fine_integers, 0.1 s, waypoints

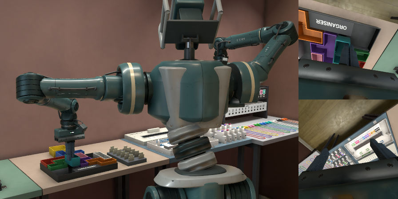R 385 -288 317, 0 0 -100, 0 100 0, 110. L 259 416 71, -1 0 -100, -38 92 0, 1. Base. Camera -1175 444 516, 96 -24 -15, -24 -97 0
38493,-28757,31669,2,31416,3,11000,25850,41589,7092,6141,-30732,-29,100,0,0,0

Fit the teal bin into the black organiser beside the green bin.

38496,-28759,31664,2,31417,4,11000,25850,41589,6592,6280,-30702,-29,0,-13,-10,-4
